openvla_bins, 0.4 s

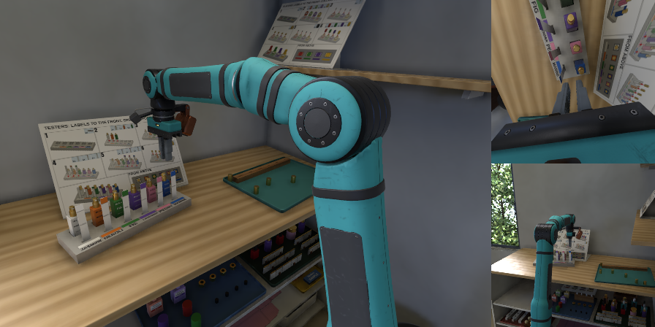R -257 -25 832, -5 92 38, -80 -27 54, 13. Camera 488, 5 -92 -38

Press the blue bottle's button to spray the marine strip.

122 148 140 128 128 128 0
